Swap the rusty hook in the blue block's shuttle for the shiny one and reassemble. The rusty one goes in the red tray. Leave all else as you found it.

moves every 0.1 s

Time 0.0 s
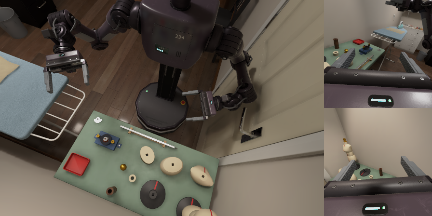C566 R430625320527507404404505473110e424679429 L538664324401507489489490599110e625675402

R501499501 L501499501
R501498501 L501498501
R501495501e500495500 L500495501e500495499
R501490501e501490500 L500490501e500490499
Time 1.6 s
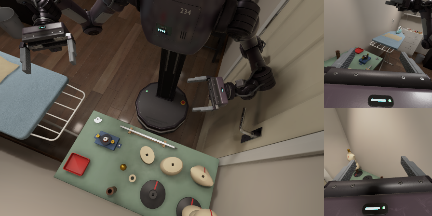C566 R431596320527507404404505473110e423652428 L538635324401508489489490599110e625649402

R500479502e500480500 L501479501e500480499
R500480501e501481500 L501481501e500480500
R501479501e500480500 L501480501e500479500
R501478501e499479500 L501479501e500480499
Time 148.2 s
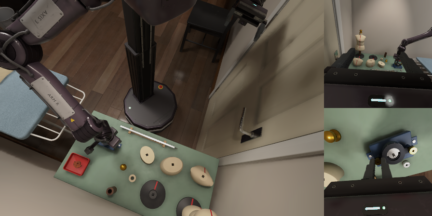C566 R454709291500600500426500567014e410592330 L580602372455508411411490544110e562613489

R499499501500554500500
R498499501500554500500
R498499501500555501500
R498499502500554501500
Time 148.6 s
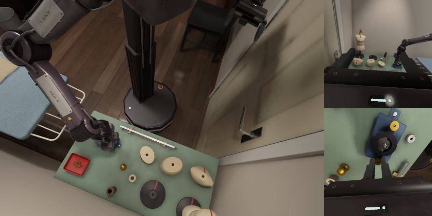C566 R454709291501600500500500600014e410599338 L580602372455508411411490544110e562612489

R498499502500554501500e508522523
R498499502500554500500
R499499502500554500500
R499499502501555500500
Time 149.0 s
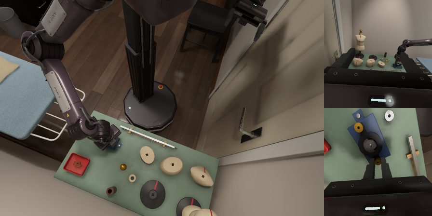C566 R454709291501600499574500568014e414608348 L580602372455508411411490544110e562612489

R499499502501555500500
R499499502500554501500
R499499502500554501500
R499499502500554500500
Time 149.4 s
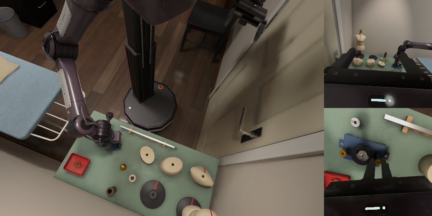C566 R454709291500600500600500490014e421617357 L580602372455508411411490544110e562612489

R499499502500554500500
R499499502500554500500
R499499502500554500500
R499499502500554500500
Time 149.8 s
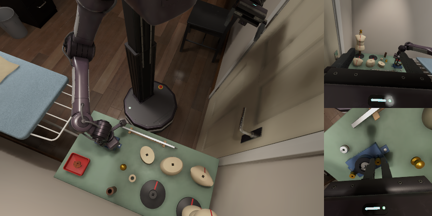C566 R454709291500600500560500420014e433626365 L580602372455508411411490544110e562612489

R499499501500554500500
R499499501500551500510
R499499502500532500509
R499499501500507500500
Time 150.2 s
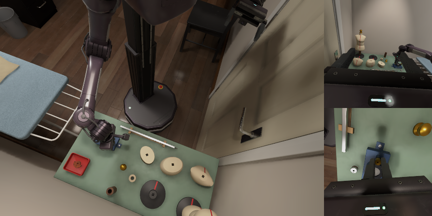C566 R454709291500600500495500400015e446631371 L580602372455507411411490544110e562612489

R499499501500478500500
R501499500500456500500
R501500500500447500500
R501500500500445500500
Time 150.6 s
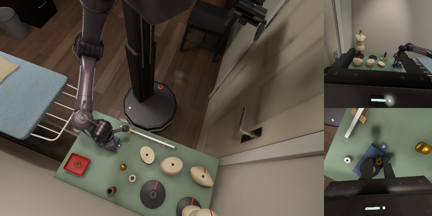C566 R454709292500600500548500412023e437627367 L580602372455507411411490545110e562612489

R500500500500446500500
R500499501501446500500
R500499501501446500500
R500499500500446499500
